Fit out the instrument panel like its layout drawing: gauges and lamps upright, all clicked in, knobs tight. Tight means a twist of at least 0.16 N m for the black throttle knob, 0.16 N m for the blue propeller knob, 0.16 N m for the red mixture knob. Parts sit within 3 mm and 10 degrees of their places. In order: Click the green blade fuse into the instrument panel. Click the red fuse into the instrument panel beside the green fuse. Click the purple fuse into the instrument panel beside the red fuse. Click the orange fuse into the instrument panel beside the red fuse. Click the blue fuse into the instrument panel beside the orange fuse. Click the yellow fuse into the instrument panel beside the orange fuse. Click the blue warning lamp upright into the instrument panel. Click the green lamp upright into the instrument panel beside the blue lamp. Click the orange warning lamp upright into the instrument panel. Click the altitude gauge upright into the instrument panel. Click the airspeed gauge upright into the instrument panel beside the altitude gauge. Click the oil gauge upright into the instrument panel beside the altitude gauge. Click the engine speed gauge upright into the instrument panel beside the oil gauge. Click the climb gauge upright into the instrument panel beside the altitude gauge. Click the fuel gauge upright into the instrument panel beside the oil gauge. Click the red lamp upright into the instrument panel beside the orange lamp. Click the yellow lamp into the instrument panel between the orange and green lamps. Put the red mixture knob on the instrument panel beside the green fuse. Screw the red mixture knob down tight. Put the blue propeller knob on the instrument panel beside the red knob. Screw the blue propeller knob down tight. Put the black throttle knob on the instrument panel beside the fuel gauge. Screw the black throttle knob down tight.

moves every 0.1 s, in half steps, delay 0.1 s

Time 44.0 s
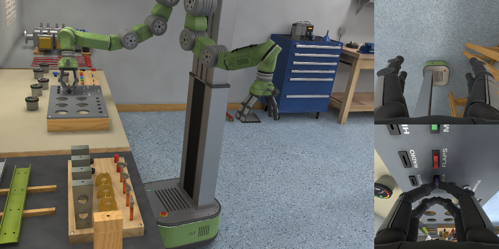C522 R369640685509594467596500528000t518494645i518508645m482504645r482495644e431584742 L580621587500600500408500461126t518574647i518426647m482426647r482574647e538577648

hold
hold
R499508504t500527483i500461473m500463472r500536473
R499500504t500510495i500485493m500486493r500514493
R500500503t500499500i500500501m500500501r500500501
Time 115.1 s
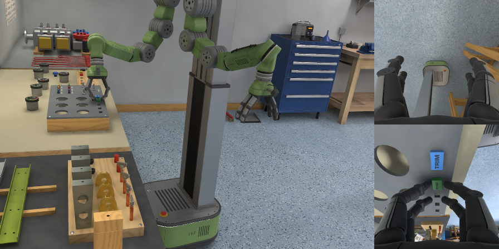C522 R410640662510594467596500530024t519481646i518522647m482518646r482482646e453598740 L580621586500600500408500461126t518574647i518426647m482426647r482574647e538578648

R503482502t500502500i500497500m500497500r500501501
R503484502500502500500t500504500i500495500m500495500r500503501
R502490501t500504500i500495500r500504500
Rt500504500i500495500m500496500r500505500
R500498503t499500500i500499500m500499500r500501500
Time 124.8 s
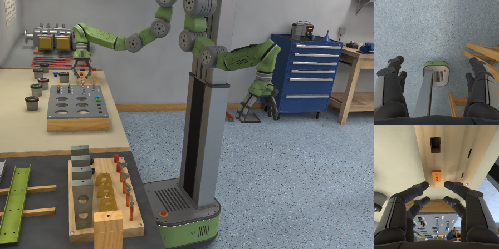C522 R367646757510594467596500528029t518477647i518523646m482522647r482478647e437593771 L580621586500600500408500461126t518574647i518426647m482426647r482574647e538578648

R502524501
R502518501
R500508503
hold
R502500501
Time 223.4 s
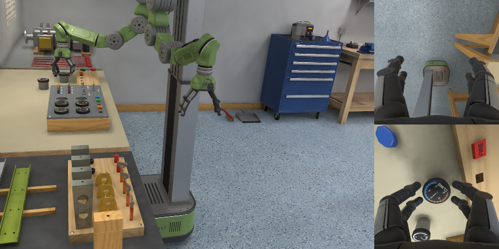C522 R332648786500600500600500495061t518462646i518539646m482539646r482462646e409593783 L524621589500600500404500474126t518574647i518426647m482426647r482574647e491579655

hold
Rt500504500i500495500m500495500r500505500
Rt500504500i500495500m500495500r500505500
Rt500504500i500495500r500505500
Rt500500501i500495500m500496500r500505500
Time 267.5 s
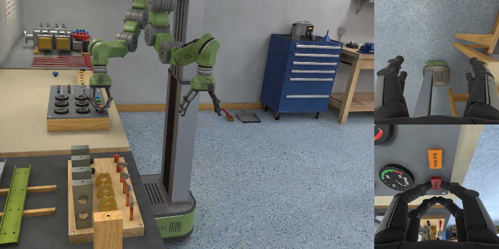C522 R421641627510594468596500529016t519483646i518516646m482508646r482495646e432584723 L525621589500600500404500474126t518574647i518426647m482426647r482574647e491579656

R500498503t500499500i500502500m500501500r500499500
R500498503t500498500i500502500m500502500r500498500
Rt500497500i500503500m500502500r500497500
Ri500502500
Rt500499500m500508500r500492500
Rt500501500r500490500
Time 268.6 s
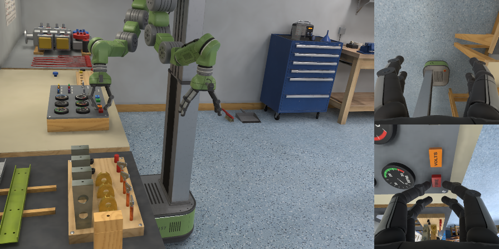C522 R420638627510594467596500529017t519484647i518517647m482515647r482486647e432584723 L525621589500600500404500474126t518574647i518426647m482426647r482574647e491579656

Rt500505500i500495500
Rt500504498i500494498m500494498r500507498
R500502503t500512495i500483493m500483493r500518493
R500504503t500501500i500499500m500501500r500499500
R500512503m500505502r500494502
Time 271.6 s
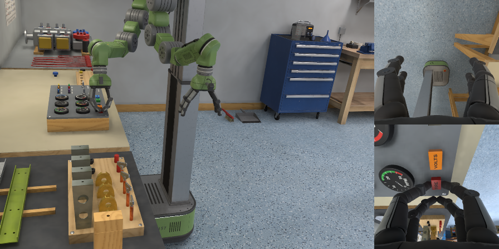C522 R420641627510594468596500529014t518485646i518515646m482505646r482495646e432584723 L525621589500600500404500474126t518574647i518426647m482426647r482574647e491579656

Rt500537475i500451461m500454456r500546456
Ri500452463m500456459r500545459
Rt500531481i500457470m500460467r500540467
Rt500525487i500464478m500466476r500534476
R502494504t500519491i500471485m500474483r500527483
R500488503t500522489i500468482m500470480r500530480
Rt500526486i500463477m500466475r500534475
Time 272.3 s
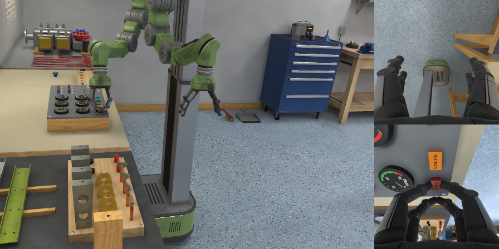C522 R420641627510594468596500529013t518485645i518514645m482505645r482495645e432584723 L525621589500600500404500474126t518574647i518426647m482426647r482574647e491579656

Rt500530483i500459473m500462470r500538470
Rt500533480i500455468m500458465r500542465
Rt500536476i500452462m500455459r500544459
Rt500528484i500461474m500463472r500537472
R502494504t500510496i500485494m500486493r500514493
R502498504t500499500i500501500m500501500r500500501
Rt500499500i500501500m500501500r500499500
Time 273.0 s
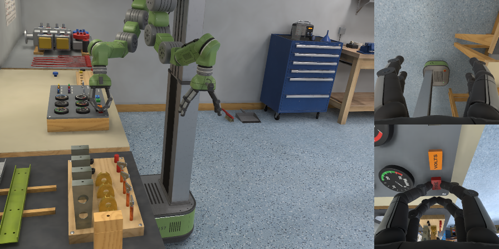C522 R420641627510594467596500529016t518484646i518516646m482507646r482494646e432584723 L525621589500600500404500474126t518574647i518426647m482426647r482574647e491579656

Rt500498500i500501500m500501500r500499500
Ri500501499m500501499r500498499
Rt500497499i500503499m500503499r500497499
hold
R500500503t500498500i500501500m500504500r500496500
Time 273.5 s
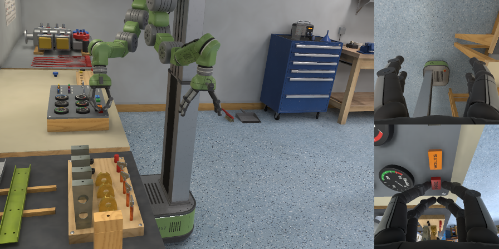C522 R420641627510594467596500529022t518481645i518519645m482509645r482491645e432584723 L525621589500600500404500474126t518574647i518426647m482426647r482574647e491579656

Ri500500501m500509501r500491501
Rt500501501i500500501r500491501
Rt500501501m500506501
R500494503m500503501r500497501
R500490503
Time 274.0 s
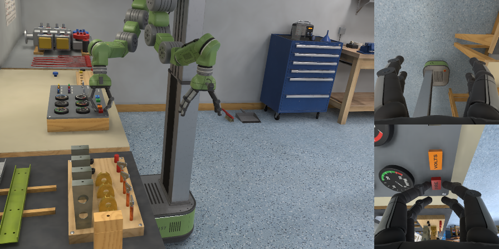C522 R420640627510594467596500529022t518481646i518519646m482518646r482481646e432584723 L525621589500600500404500474126t518574647i518426647m482426647r482574647e491579656

R500480503
R501472506t500497500i500503500m500504500r500497500
R493464520
R480458538t500497500i500503500r500497500
R465464559
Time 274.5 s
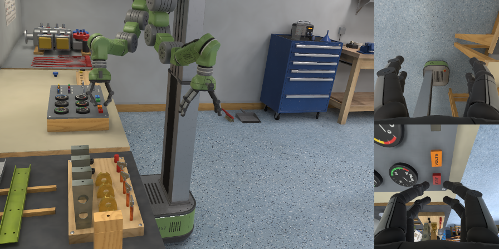C522 R417631632510594467596500529028t518478646i518522646m482522646r482478647e432585726 L525621589500600500404500474126t518574647i518426647m482426647r482574647e491579656

R453474575
R448484586
R444492590
R444498590
R446498592
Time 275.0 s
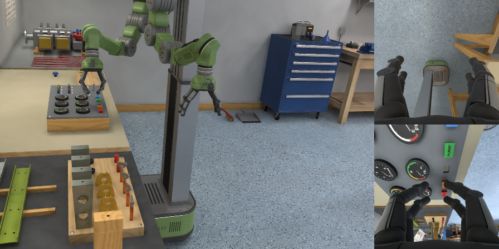C522 R403628656510594467596500529029t518477646i518522646m482523646r482478647e428594741 L525621589500600500404500474126t518574647i518426647m482426647r482574647e491579655

R445500593
R443500592
R443500592
R443500592
R443502592
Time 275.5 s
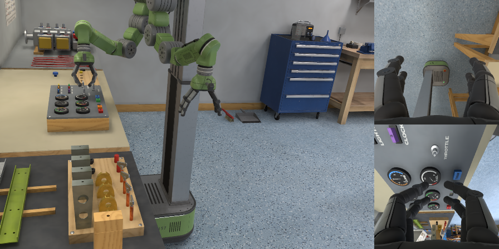C522 R389628678510594467596500529029t518477646i518522646m482523646r482478647e426599755 L525621589500600500404500474126t518574647i518426647m482426647r482574647e491579655

R442502594
R445500593
R445500593
R443500592
R443500592
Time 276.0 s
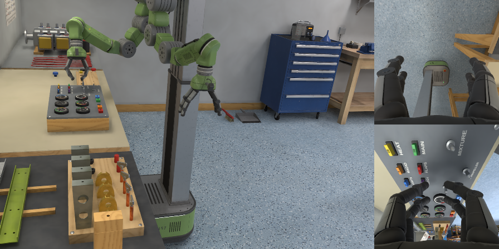C522 R374628702510594467596500529029t518477646i518522646m482523646r482478647e424599766 L525621589500600500404500474126t518574647i518426647m482426647r482574647e491579655

R446502594
R450502597
R453500599
R460500599
R468500603
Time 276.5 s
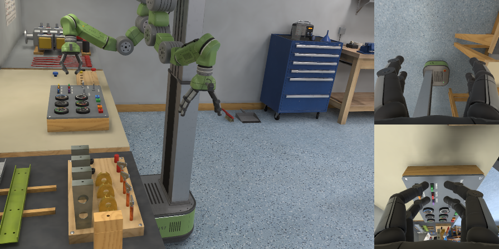C522 R360628728510594467596500529029t518477646i518522646m482523646r482478647e421597773 L524621589500600500404500474126t518574647i518426647m482426647r482574647e491579655

R472502606
R477500607
R482500606
R488500608
R490500609
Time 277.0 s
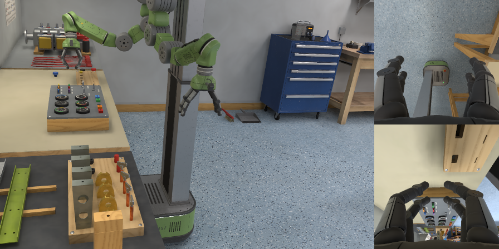C522 R354628756510594467596500529029t518477646i518522646m482523646r482478647e421593781 L525621589500600500404500474126t518574647i518426647m482426647r482574647e491579655

R492500610
R493502609
R491502607
R491500607
R493502609
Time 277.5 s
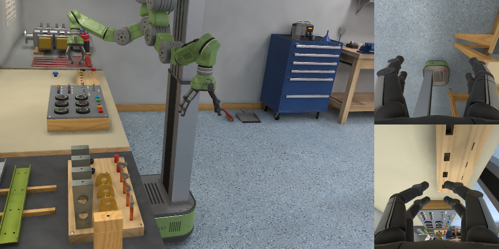C522 R352629785510594467596500529029t518477646i518522646m482523646r482478647e419586789 L525621589500600500404500474126t518574647i518426647m482426647r482574647e491579655

R491508607
R491518605
R493528599
R496540576
R498548550
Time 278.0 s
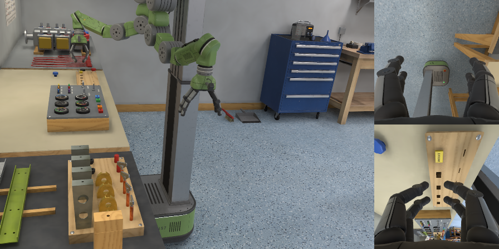C522 R350636813511594467596500529029t518477646i518522646m482523646r482478647e412584799 L524621589500600500404500474126t518574647i518426647m482426647r482574647e491579655

R498544526
R499532509
R500520503
R502512501
hold
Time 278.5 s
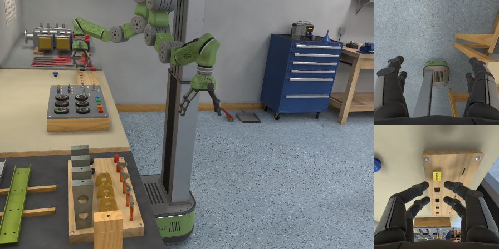C522 R349643815510594467596500529029t518477646i518522646m482523646r482478647e411587800 L524621589500600500404500474126t518574647i518426647m482426647r482574647e491579655

R502502501
hold
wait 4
R501500498
hold
hold
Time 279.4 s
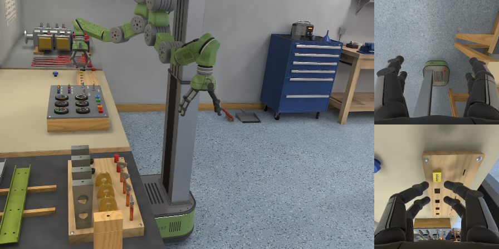C522 R349643815510594468596500529029t518477646i518522646m482523646r482478647e412588800 L524621589500600500404500474126t518574647i518426647m482426647r482574647e491579655

hold
R503512500
R503524500500502500500
R503526500
R502522501
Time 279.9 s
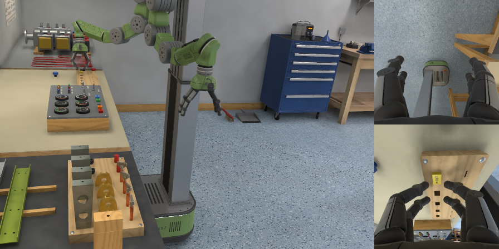C522 R350647814510594467596500528029t518477646i518522646m482523646r482478647e412590800 L525621589500600500404500474126t518574647i518426647m482426647r482574647e491579655

R500516503
R502510501
hold
hold
hold
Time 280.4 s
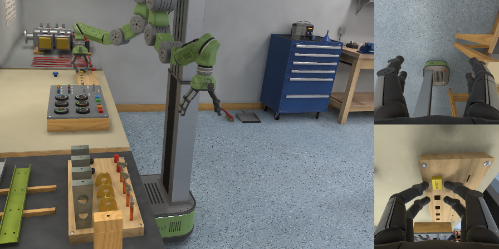C522 R350650815510594468596500528029t518477646i518522646m482523646r482478647e412591800 L525621589500600500404500474126t518574647i518426647m482426647r482574647e491579655

Rt500502500i500498500m500498500r500503500
R502502501t500505500i500496500m500495500r500505500
Rr500505500
Rt500505500i500496500m500495500r500505500
Rt500505500i500496500m500495500r500505500
Rt500505500i500496500m500495500r500505500
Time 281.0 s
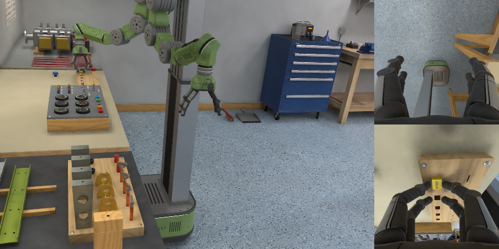C522 R350650815510594468596500528018t518484647i518518646m482515646r482485647e412591800 L525621589500600500404500474126t518574647i518426647m482426647r482574647e491579655

Rt500505500i500496500m500495500r500505500
Rt500499500i500501500m500495500r500505500
Rt500499500m500495500r500506500
Rm500495500r500506500
Rm500495500r500506500
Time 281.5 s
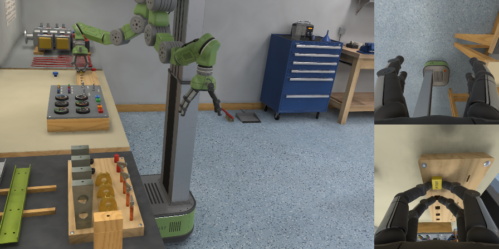C522 R350650815510594468596500528018t518484647i518518646m482508647r482493647e412591800 L525621589500600500404500474126t518574647i518426647m482426647r482574647e491579655

Rm500495500
Rt500515493i500479491m500480489r500520488
Rt500529484i500461477m500463472r500538471
Rt500537475i500451463m500454456r500547455
Rt501532481i500457471m500459466r500541465
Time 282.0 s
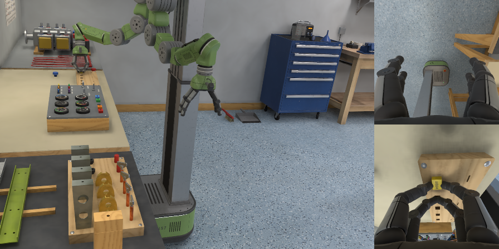C522 R350650815510594468596500528012t518488645i518515645m482505645r482496646e412591800 L524621589500600500404500474126t518574647i518426647m482426647r482574647e491579655

Rt501525486i500464479m500466475r500535474
Rt500519491i500471486m500474483r500528482
Rt500516493i500475489m500478487r500524485
hold
R500492500
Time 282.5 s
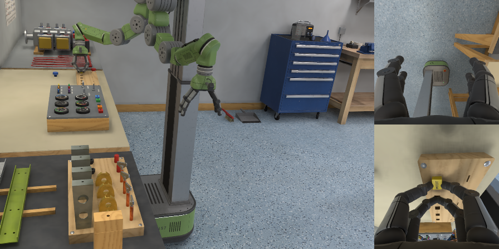C522 R350650815510594468596500528013t518487646i518516646m482506645r482496646e412591800 L525621589500600500404500474126t518574647i518426647m482426647r482574647e491579655

R500480500t500521489i500470484m500471481r500529480
R500466503t500517492i500475488m500476486r500524485
R502456501
R501444496
R502434487t500521489i500470484m500472481r500529480
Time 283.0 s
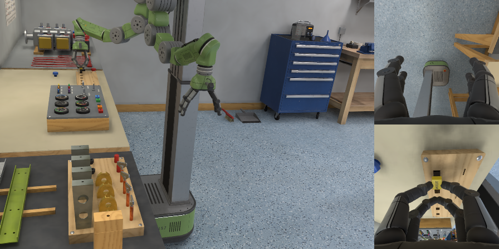C522 R350640814509594468596500528013t518487646i518516646m482506645r482496646e412587800 L524621589500600500404500474126t518574647i518426647m482426647r482574647e491579655

R503428468t500525487i500465480m500467477r500533476
R506430445t500528484i500461476m500463472r500537471
R508442421t500531480i500457470m500460467r500541465
R509456405t500534478i500453466m500456462r500544460
R509472395t500535476i500452463m500455459r500545457
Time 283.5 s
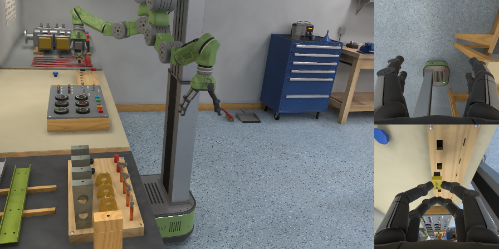C522 R351624797509594468596500528012t518488645i518516645m482505645r482496645e417579793 L525621589500600500404500474126t518574647i518426647m482426647r482574647e491579655

R509484393
R510494391r500545458
R510500391
R510502391
R509500393
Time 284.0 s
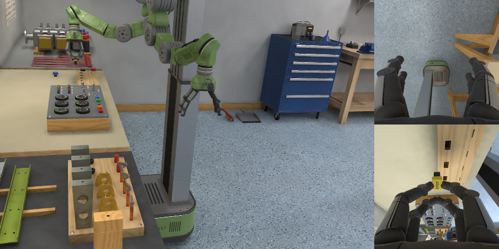C522 R353622767510594468596500528012t518488645i518516645m482505645r482496645e421584784 L525621589500600500404500474126t518574647i518426647m482426647r482574647e491579655

R509500393
R512500392
R516498393497502500500
R522498395
R528500397
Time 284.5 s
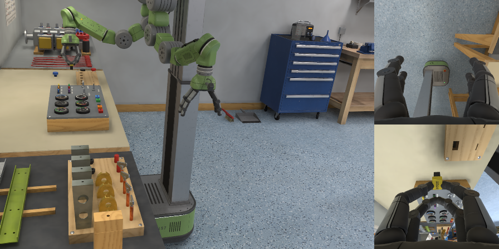C522 R358622735509594468596500528012t518488645i518516645m482505645r482496645e420591776 L524621589500600500404500474126t518574647i518426647m482426647r482574647e491579655

R535498397
R543498400
R548498404
R553498407
R559498409
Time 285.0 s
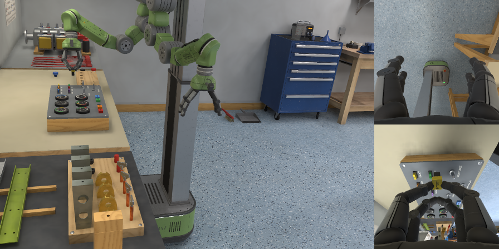C522 R370621707509594468596500527012t518488645i518516645m482505645r482496645e422596767 L525621589500600500404500474126t518574647i518426647m482426647r482574647e491579655

R562498411
R565498414t500534478
R567498415
R567498415
R567500415
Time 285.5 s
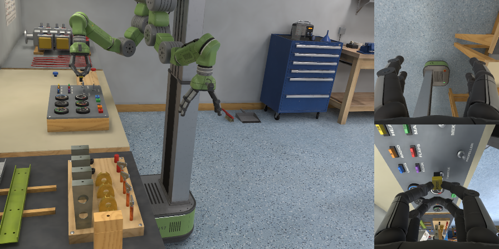C522 R386621685509594468596500527012t518488645i518516645m482505645r482496645e425597758 L525621589500600500404500474126t518574647i518426647m482426647r482574647e491579655

R567500415
R567500415
R567500415
R566506417
R563514420
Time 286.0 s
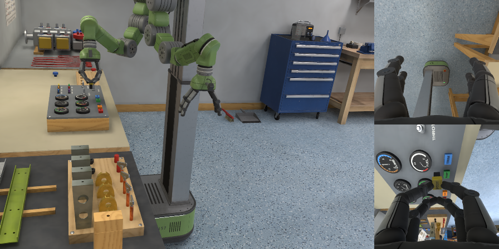C522 R404622661509594468596500528012t518488645i518516645m482505645r482496645e429595745 L525621589500600500404500474126t518574647i518426647m482426647r482574647e491579655

R553526434497502500500
R540532452
R522532474
R508528489
R503522500i500451462
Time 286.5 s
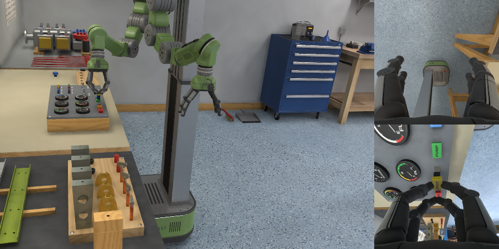C522 R413631649509594467596500527012t518488645i518516645m482505645r482496645e432595740 L525621589500600500404500474126t518574647i518426647m482426647r482574647e491579656

R500510503t501532480i500453465m500457463r500543461
R499506504t501526485i500459473m500463472r500538470
Rt500521490i500466481m500470480r500531479e502472504
Rt500515494i500474488m500477487r500523486e500472503
Re500470503
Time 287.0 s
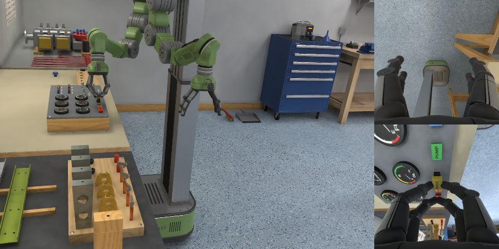C522 R413632649509594467596500527013t519487646i518515646m482505645r482496646e432595740 L525621589500600500404500474126t518574647i518426647m482426647r482574647e491579655

Rt500516492e502470501
Re502470501
Re502470501
Re502470501
hold
hold
R502498504
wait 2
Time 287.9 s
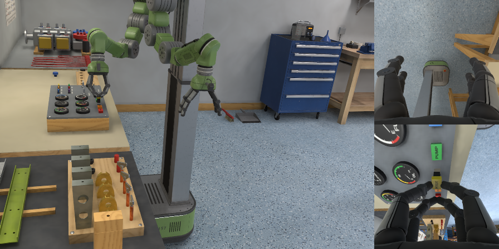C522 R413632650509594467596500527013t519486646i518515646m482505645r482496646e432595741 L525621589500600500404500474126t518574647i518426647m482426647r482574647e491579655

hold
R500506503500498500500
R502514504500496500500t500517492i501475487
R502516504500496500500i501475487
R502514504i501475488
R500514503
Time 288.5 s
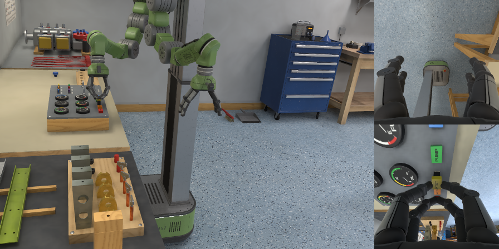C522 R413636650510594467596500529013t519486646i518515645m482505645r482496646e432596741 L525621589500600500404500474126t518574647i518426647m482426647r482574647e491579655

R502514501
Ri501475488
Ri501475488
R500498503i501475488
Ri501475488
R500500503i501475488
R500508503i502475488
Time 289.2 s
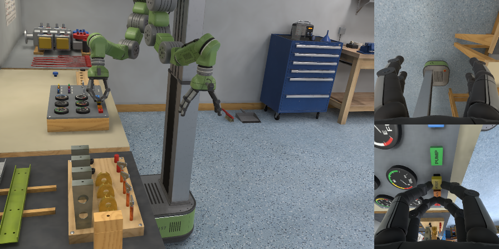C522 R413638650510594467596500529013t519486646i518515645m482505645r482496646e432596742 L525621589500600500404500474126t518574647i518426647m482426647r482574647e491579655

R500514503t500513495i501481492m500482491r500519490
R500510503t500505498i500493498m500494497r500507497
R500506503t500499500i500501500m500501500r500499500
Rt500499500i500501500r500499500
Rt500498500i500501500m500501500r500499500
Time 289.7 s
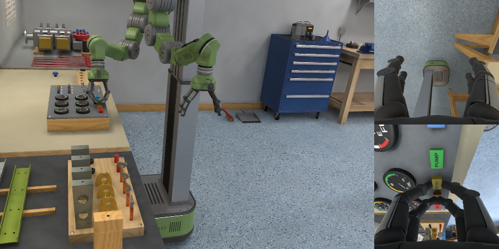C522 R413640650510594467596500529017t519485646i518518646m482508646r482494646e432597742 L525621589500600500404500474126t518574647i518426647m482426647r482574647e491579655

Rt500498500i500501500m500502500r500498500
Rt500496500i500504500m500506500r500494500
Ri500505500m500509500r500489500
Rt500499500i500503500m500508500r500490500
Ri500501500m500506500
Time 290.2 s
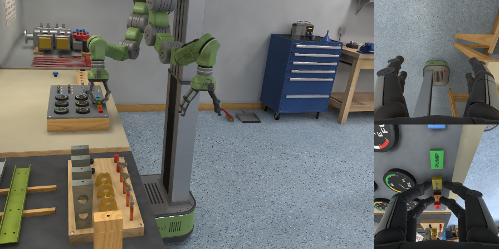C522 R413640650510594467596500529025t519481646i518522646m482516646r482483646e432597742 L525621589500600500404500474126t518574647i518426647m482426647r482574647e491579655

Ri500498500m500503501
R502490504i500497500
R502482504t500502500i500498500m500498500r500502500
R502484501t500505500i500496500m500495500r500504500
R500490503i500496500m500495500r500504500
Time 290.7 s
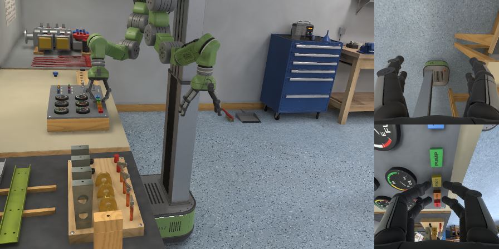C522 R413638650510594467596500529020t519483646i518519646m482517646r482483646e432596742 L525621589500600500404500474126t518574647i518426647m482426647r482574647e491579655

Rt500505500i500496500m500495500r500504500
Ri500496500m500497500r500503500
R502502501i500496500
R502506501t500502499i500497499m500496499r500504499
R500512503t500500501i500498500m500499500r500501500
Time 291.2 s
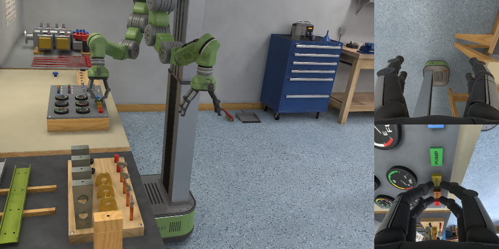C522 R413638650510594467596500529009t519488646i518513646m482511646r482488646e432596742 L525621589500600500404500474126t518574647i518426647m482426647r482574647e491579655

R500518503t500499500m500501500
R500524503i500499501
R502532504
R499532504t500499501i500499502
R498528503t500503499i500497500m500494498r500506498
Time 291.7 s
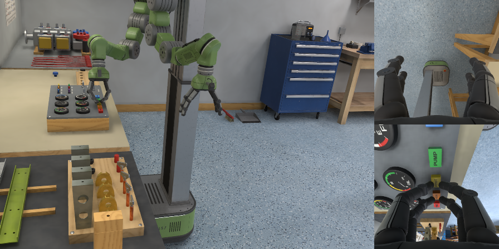C522 R414639650509594466596501529008t518488646i518512644m482512646r482489646e432596742 L525620590500600500404500474126t518574647i518426647m482426647r482574647e491579655

R498516503t500510496i500488496m500484493r500515493
R496504505501500498500t500513495i500484494m500481491r500518491
R496496505t500507497i500490496m500492496r500508496
R498492503t500497500i500501500m500504500r500496500
R498490503t500491502i500507502m500512503r500488503
